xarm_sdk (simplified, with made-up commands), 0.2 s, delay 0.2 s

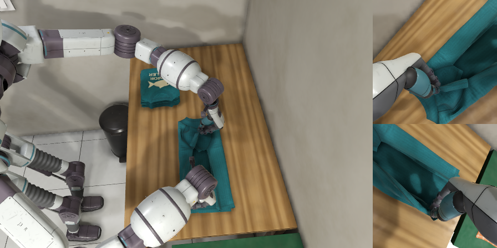R 701 -265 42, -60 1 -80, 80 -1 -60, 0, tips 22 49 154, 30 65 156, 9 62 155. L 791 80 50, -55 12 -83, -81 17 56, 0, tips 21 -49 154, 31 -63 155, 6 -62 154. Base. Camera 684 -688 1181, 2 58 -81, 100 -9 -3
right.set_servo_cartesian([700.6, -265.0, 42.0, -143.5, 0.0, 89.4])
right.set_gripper_position(0)
right.move_thumb(21.8, 48.7, 154.2)
right.move_index(30.1, 65.4, 155.5)
right.move_middle(9.5, 62.0, 154.9)
left.set_servo_cartesian([790.6, 79.7, 49.6, 146.1, 0.0, -102.1])
left.set_gripper_position(0)
left.move_thumb(20.9, -48.5, 153.6)
left.move_index(30.8, -63.3, 155.1)
left.move_middle(5.8, -62.2, 154.2)
base.move(0.0, 0.0, 0.0)

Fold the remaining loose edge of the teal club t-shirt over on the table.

right.set_servo_cartesian([702.7, -265.6, 41.6, -143.5, 0.0, 89.4])
right.move_thumb(26.4, 90.7, 133.6)
right.move_index(28.3, 38.1, 142.4)
right.move_middle(7.4, 48.1, 147.2)
left.set_servo_cartesian([791.6, 79.5, 49.4, 146.2, 0.0, -102.1])
left.move_thumb(26.1, -87.7, 134.8)
left.move_index(27.9, -37.2, 142.2)
left.move_middle(6.6, -51.1, 147.6)
base.move(-0.1, 0.0, 0.0)
